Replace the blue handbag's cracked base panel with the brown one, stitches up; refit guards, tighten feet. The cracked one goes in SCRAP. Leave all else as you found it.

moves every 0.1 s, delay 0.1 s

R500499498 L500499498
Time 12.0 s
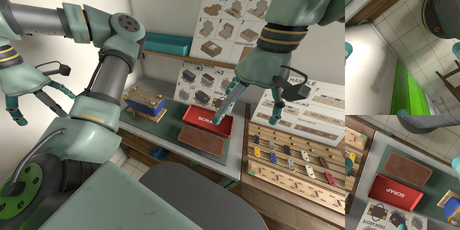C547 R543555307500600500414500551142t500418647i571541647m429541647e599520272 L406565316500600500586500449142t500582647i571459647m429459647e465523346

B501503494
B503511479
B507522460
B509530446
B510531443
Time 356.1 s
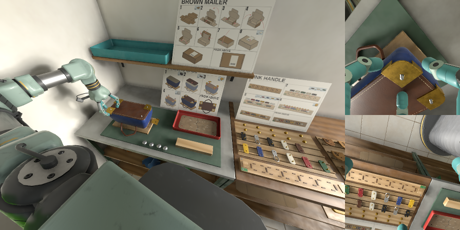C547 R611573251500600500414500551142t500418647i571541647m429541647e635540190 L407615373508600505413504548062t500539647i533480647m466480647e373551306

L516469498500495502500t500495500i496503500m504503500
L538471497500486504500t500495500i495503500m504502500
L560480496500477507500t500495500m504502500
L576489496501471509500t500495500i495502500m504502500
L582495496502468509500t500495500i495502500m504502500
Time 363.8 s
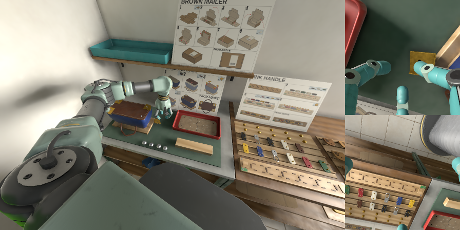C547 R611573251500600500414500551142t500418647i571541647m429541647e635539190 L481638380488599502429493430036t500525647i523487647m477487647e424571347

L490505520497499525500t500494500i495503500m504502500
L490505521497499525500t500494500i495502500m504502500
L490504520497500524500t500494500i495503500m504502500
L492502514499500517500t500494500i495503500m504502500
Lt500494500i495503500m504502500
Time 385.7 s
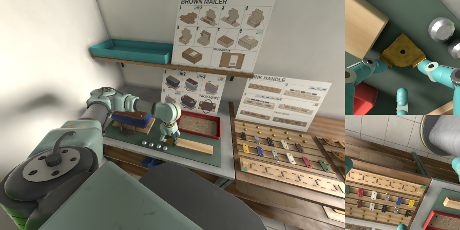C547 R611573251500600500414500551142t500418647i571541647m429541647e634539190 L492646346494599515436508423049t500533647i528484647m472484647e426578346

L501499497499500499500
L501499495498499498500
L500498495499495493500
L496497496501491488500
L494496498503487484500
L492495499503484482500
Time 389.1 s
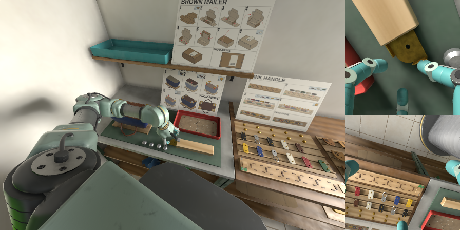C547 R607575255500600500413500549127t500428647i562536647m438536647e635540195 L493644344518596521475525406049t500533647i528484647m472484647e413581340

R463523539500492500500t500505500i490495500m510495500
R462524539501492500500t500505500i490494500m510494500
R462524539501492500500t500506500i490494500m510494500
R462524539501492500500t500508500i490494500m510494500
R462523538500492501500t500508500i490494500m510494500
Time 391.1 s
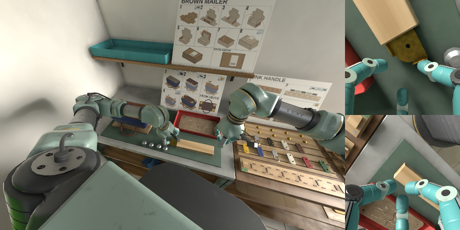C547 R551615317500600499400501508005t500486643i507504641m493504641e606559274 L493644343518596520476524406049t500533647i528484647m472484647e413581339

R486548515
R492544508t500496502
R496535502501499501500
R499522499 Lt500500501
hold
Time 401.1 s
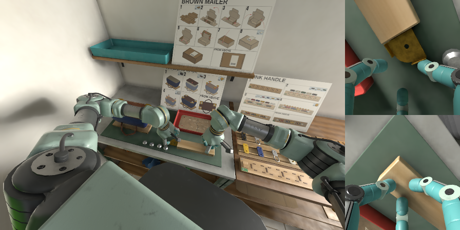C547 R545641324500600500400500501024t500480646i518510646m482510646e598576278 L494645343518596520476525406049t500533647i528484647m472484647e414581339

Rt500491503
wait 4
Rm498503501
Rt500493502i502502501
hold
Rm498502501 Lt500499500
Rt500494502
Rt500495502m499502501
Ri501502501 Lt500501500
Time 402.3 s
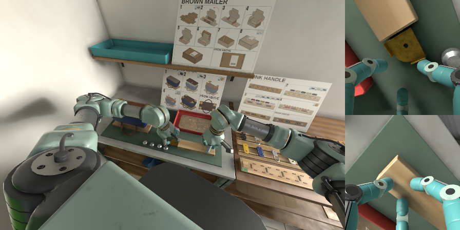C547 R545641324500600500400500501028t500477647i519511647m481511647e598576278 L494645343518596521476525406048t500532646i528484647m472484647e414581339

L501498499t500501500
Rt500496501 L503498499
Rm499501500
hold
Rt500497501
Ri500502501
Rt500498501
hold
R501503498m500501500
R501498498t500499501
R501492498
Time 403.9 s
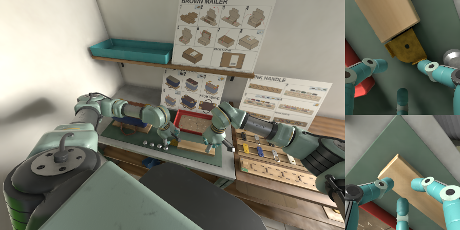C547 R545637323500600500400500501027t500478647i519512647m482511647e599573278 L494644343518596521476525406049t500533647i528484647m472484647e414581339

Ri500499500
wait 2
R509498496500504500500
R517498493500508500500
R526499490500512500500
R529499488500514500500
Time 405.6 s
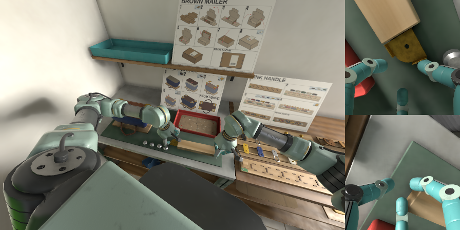C547 R558644319500600500404500527026t500478647i519509647m482509646e607579268 L494644343518596520476525406049t500533647i528484647m472484647e414581339

hold
Ri499502500
R499500499500500500500m500503501
Ri499503500
L501499499
Rm500504501 L502499499
Ri499503501 L503499499
Ri499504501
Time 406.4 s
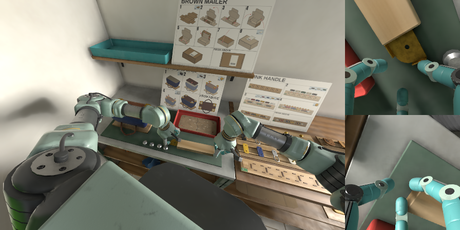C547 R558644319500600500404500527025t500479647i518509646m482509647e607579269 L494644343518596521476525406049t500533647i528484647m472484647e414581340

hold
Rm500504500
Rm500505500
hold
Ri499504500 L501498498
R498499499 L502496498
L502494498
Ri499504500m499505501 L503491498
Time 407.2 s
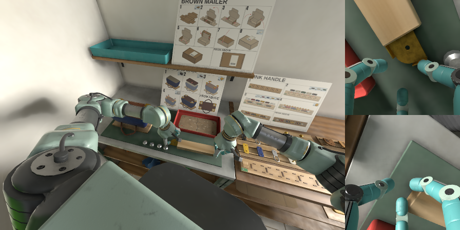C547 R558644319500600500404500527026t500479647i518510647m482510646e607579269 L495644343518596521475525406049t500533646i528484647m472484647e415581340

L504489498
L505488497
Ri500505501m499506502 L506488497
L506491497
Lt500500501
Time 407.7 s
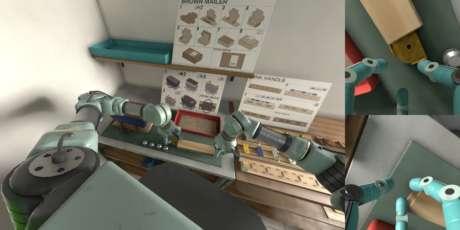C547 R558644319500600500404500527026t500479647i518510646m482510646e607579269 L496641343517596521475525406049t500533646i528484647m472484647e416579341

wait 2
Rm500507501
hold
L504498498t500501500
L506495498
L508492497
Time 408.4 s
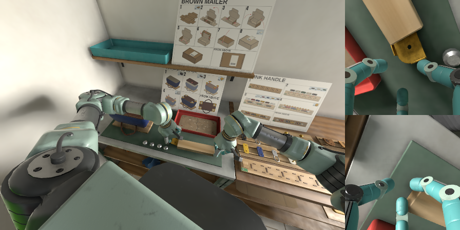C547 R558644319500600500404500527026t500479647i518510647m482510647e607579269 L496640343517596520475524406048t500532647i528484647m472484647e417579342

Ri499505500 L510490496t500502501
L511490496
Rm499507500 L511491496e512503504
Ri499505500 L510494496
hold
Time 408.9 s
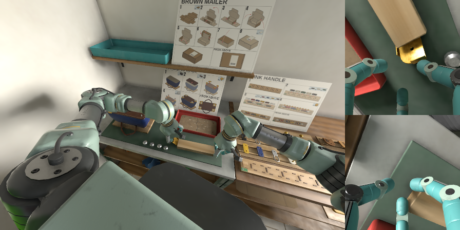C547 R558644319500600500404500527026t500479647i518511646m482510647e607579269 L499636342518596520475524406048t500532647i528484647m472484647e419578343

L504499498t500503501
hold
Rm500506501
Ri500504501 Lt500504501
hold
Rm500506502 L504499498
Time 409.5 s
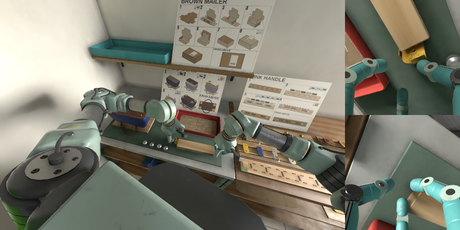C547 R558644319500600500404500527026t500479647i518511646m482511646e607579269 L500635342518596520475524406048t500532647i528484647m472484647e421578344

L508497497t500504501
L511496496
L512497495
L511497495t500504501
L510498495
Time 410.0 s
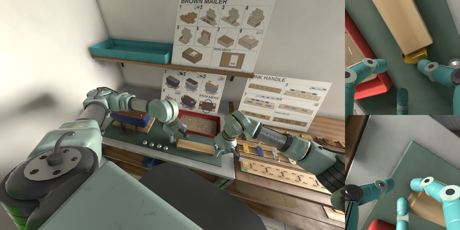C547 R558644319500600500404500527027t500479647i518511647m482511647e607579269 L503634341518596520475524406049t500533647i528484647m472484647e424578345

Ri499503501
Rm500504500
Ri499502500 Lt500502500
Rm500503500
Ri499501500 Lt500501500
hold
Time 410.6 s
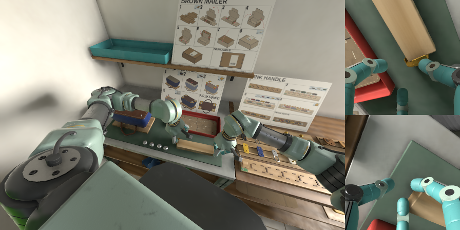C547 R558644319500600500404500527027t500479647i518511647m482512647e607579269 L505634340518596520475524406050t500534647i528484647m472484647e427578346

Ri500501500m500503500 L500498499
L500496500t500500501
Rm500503500 L498496501
Rm500502500 L493497502t500499500
Ri500501499 L490502502
Ri500500499 L491509501t500499499
L496512500
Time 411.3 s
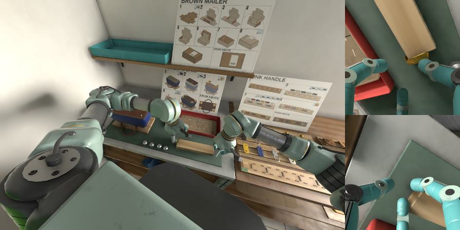C547 R558644319500600500404500527027t500479647i518511647m482512647e607579269 L504633341518596521476525406049t500534647i528484647m472484647e425578345

Rm500501500 L501509499t500499500
Ri500499500 L505504498
Rm500500501 L507500497
Rm500500501 L507499497
Rm500500501 L506500497
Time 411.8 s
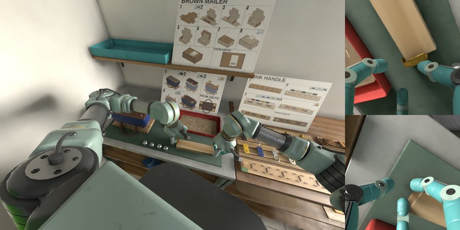C547 R558644319500600500404500527026t500479647i518511646m482511646e607579269 L504637341518596520475524406049t500533647i528484647m472484647e425580344

hold
Rm500499500
hold
Rm500499499
Lt500501500
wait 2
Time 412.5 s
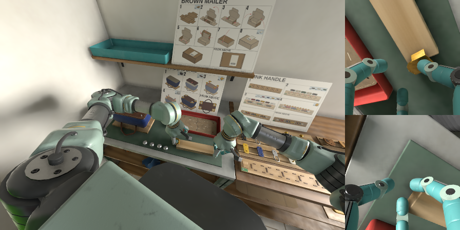C547 R558644319500600500404500527026t500479647i518510646m482510646e607579269 L505637340518596520476525406049t500533647i528484647m472484647e426580345

L500495500
L501492500
L508491499
L515493497
L521498495
L522502495
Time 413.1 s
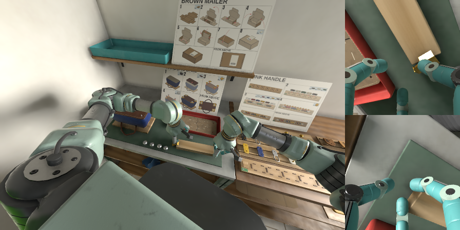C547 R558644319500600500404500527026t500479647i518510646m482510646e607579269 L507635341518596520476525406049t500533647i528484647m472484647e428579346

L516506496
L508508498
L498506500
L492503501
L488500502
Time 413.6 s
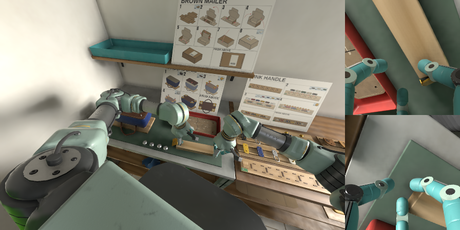C547 R557644319500600500404500527026t500479647i518510646m482510646e606579269 L512638340518596520476524406049t500533647i528484647m472484647e433581346

L487499502
L487499502
L489499502
L492500501
hold
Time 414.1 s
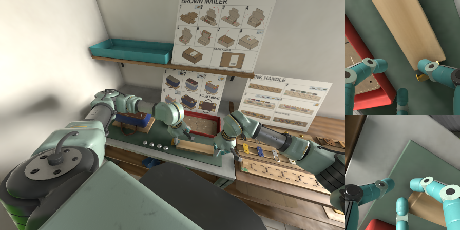C547 R558644319500600500404500527026t500479647i518510646m482510646e607579269 L507638341518596521476525406049t500533647i528484647m472484647e429581345

hold
Lt500499500
L500498499
hold
hold
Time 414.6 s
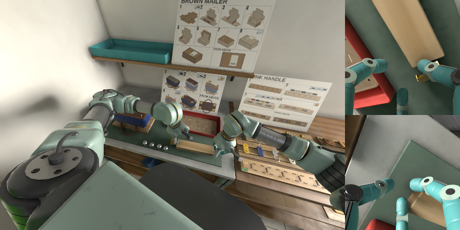C547 R558644319500600500404500527026t500479647i518510646m482510646e607579269 L506638341518596520476525406049t500532647i528484647m472484647e427581345

L497500499
L494502499
L492505499t500501500
L492507499
L493510499
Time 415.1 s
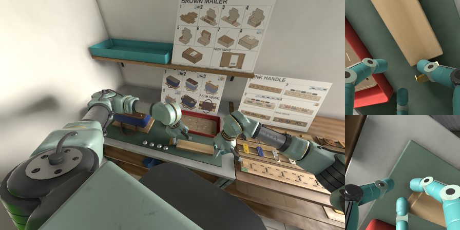C547 R558644319500600500404500527026t500479647i518510646m482510646e607579269 L505638342518596520476525406048t500531646i528484647m472484647e426581344

L494512500
L494512501
L493508503
L490506504
L488506506
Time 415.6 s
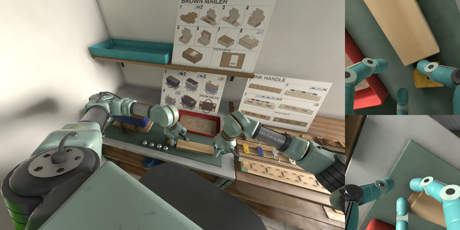C547 R558644319500600500404500527026t500479647i518510646m482510646e607579269 L503642342518596520476524406048t500531646i528484647m472484647e423583343

L490505506t500504502
hold
Lt500507503
Lt500508503
Lt500509503
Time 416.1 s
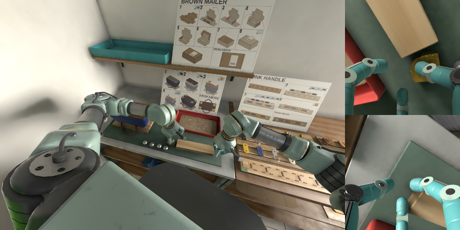C547 R558644319500600500404500527026t500479647i518510646m482510646e607579269 L500642344518596520476524406046t500528645i528484647m472484647e420582342

Lt500510504
hold
Lt500511504
L499502499t500512503
L500498498
L500491498t500513503
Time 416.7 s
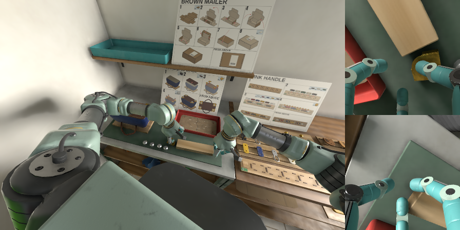C547 R558644319500600500404500527026t500479647i518510646m482510646e606579269 L500642344518596520476524406047t500530646i528484647m472484647e420582342

L500484497
L501481497t500509502
Lt500498500
L501491498t500492498
Lt500492498
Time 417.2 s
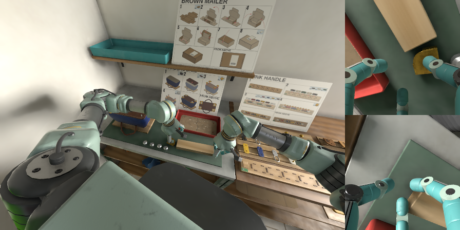C547 R558644319500600500404500527026t500479647i518510646m482510646e607579269 L500637344518596520476525406053t500540649i528484647m472484647e420579343

hold
Lt500498499
R501499498 L501499498
R505499497 L506503495
R509500496 L511507491
R513500495 L512510491
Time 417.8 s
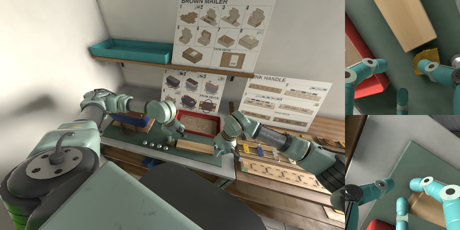C547 R558644319500600500404500527026t500479647i518510646m482510646e607579269 L501638343518596520476525406049t500533646i528484647m472484647e421579343

R514501495 L510510493
R511500496 L510506495
L511503495
L514500495
L514498495t500504500i504498500m496498500
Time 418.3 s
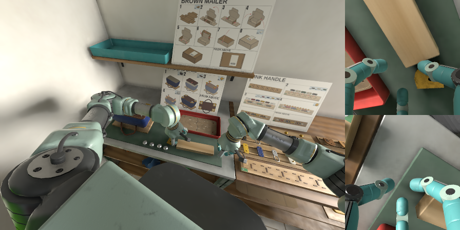C547 R562644318500600500404500527026t500479647i518510646m482510646e610579266 L505641341518596520476524406049t500533646i528484647m472484647e427583344

L509491496500501501500t500507500i505496500m494497500
L502485498500504501500t500508500i505497500
L496483498500510504500t500506501
L492486499499517506500t500502501
L491492497499522508500t500499500
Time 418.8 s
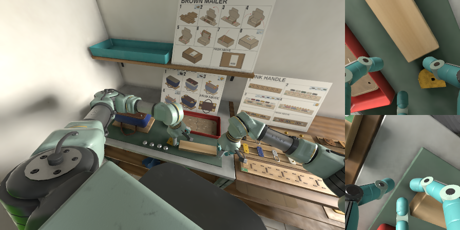C547 R562644318500600500404500527026t500479647i518510646m482510646e609579266 L506637340517597519467524409063t500541647i534481647m466481647e428580345

L490497497498524509500t500498500
L490500496498525508500
L490502496498525508500t500499500
L489503496498525508500e497503498
L489503496498525508500
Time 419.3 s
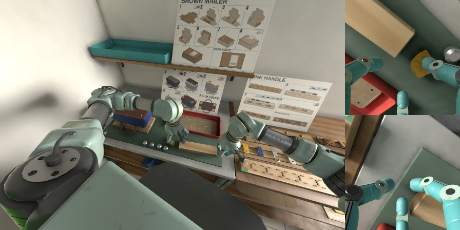C547 R562645318500600500404500527026t500479647i518510646m482510646e609579266 L503637339512599512439517422062t500540647i534481647m466481647e427578346

L489502496497525507500
L490502496497525507500
L490502496496525506500
L490503495496526506500
L490503496496526505500
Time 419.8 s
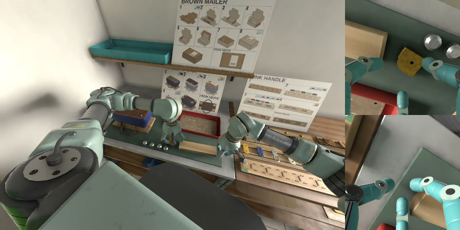C547 R562645318500600500404500527026t500479647i518510646m482510646e610579266 L498639338505600506415507447062t500539647i534481647m466481647e426578345

L491503495496524505500
L493501497497517504500
L496500497498510502500
hold
hold
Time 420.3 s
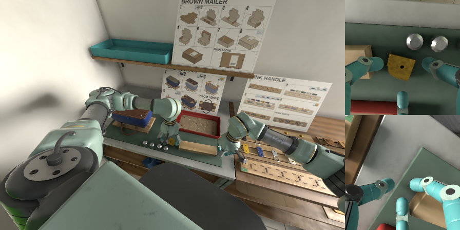C547 R562645318500600500404500527026t500479647i518510646m482510646e609579266 L495640337501600500404501471062t500539647i534481647m466481647e425578345

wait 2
L501505499
L502512499
L503516499
L502516499
L501511499
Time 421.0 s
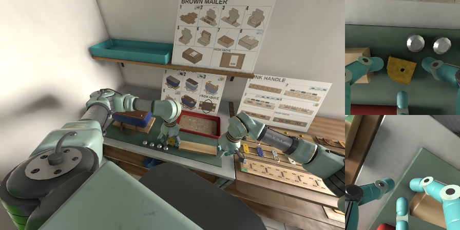C547 R562645318500600500404500527026t500479647i518510646m482510646e609579266 L495643337501600500404501471062t500539647i534481647m466481647e425581344

L501507499
hold
L501503499501499501500
L501501499i501497501
hold
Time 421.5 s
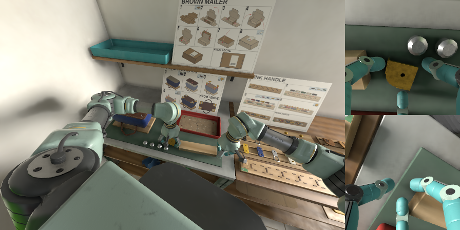C547 R562645318500600500404500527026t500479647i518510646m482510646e610579266 L496646337501600500404501471061t500539647i533483646m466481647e426583344

Li501496500
Lt500495500i496501500m505502500
Lt500494500i495503500m505503500
Lt500494500m505503500
Lt500494500i495503500m505503500
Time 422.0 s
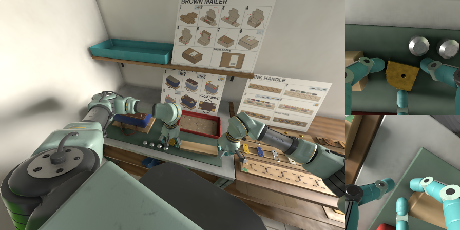C547 R562645318500600500404500527026t500479647i518510646m482510646e609579266 L496647337500600500404500470053t500535647i530483647m470483647e426583344

Lt500494500i495503500m505503500
Lt500498499i497502499m503501499
Lt500495498i493504497m507504497
Lt500491497i489507496m511507496
Lt500491497
hold
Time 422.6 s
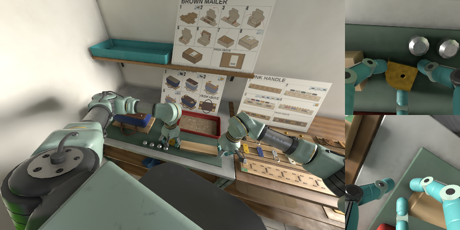C547 R562645318500600500404500527026t500479647i518510646m482510646e609579266 L496647337500600500405500470048t500532647i528484647m473484647e426583344

hold
L500491498
L500482498
L500469499
L500459499500501500500
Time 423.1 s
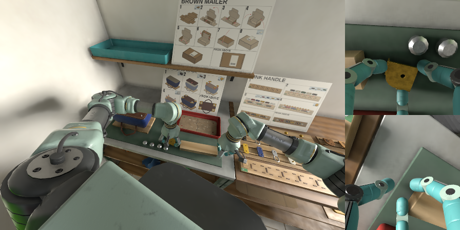C547 R562645318500600500404500527026t500479647i518510646m482510646e610579266 L496645337500600501404501470047t500532647i528484647m473485647e426582344

L501448499500506500500
L500440498501512501500e505464510
L500434499501523501500e506462509
L498433500502532502500
L490437505502539503500
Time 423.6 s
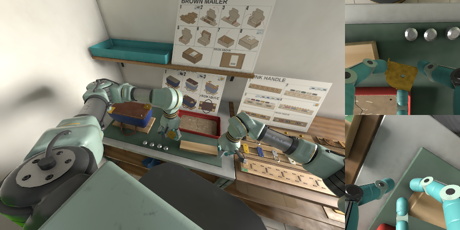C547 R562645318500600500404500527026t500479647i518510646m482510646e610579266 L496623337500600501401500485047t500532647i528484647m473485647e427566348

L479444511503541503500
L465459520503542504500
L454474526502542504500
L446487531502542505500
L444495532502542505500e452512476
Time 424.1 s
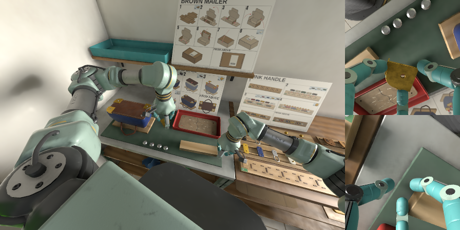C547 R562645318500600500404500527026t500479647i518510646m482510646e609579266 L487606343498600505406496534047t500532647i528484647m473485647e419557346

L444498532502541505500e457514475
L448500530502540505500i490508496
L456505525501535505500
L467510519501529505500
L480510511501519504500
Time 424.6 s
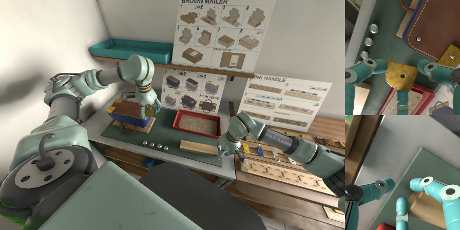C547 R562645318500600500404500527026t500479647i518510646m482510646e610579266 L466605355496600509438491578047t500532647i528484647m473485647e401561336

L490506505501511502500
hold
hold
hold
hold
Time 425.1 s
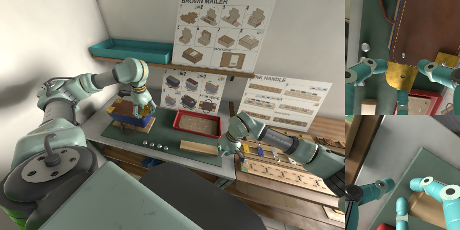C547 R563645318500600500404500527026t500479647i518510646m482510646e610579266 L461608359495599510453489587047t500532647i528484647m473485647e398563334

L494500499500498500500
L489503501500497501500
L485508501500496501500
L486512501
L491513500
L495511500501499500500
